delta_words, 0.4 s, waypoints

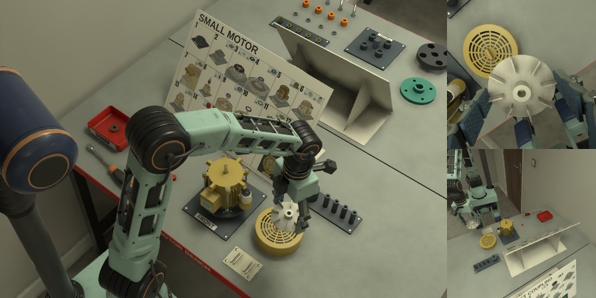R 174 1210 757, 1 100 0, 48 -1 -88, 87. Base. Camera 1458, 1 78 62, 100 -1 0

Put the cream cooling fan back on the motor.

R left 92 up 3 away 112 ccw 11 close 10
